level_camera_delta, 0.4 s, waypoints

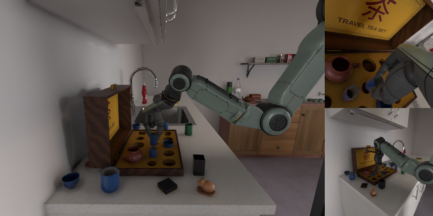R -36 263 639, 1 100 1, -69 0 73, 12, tips 20 34 148, 21 77 150, 8 54 76, -14 52 67. Base. Camera 354, 0 23 97, 100 0 0

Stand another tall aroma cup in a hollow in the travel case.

R501507501498500501488t501511497i501489497m500499500r500500500
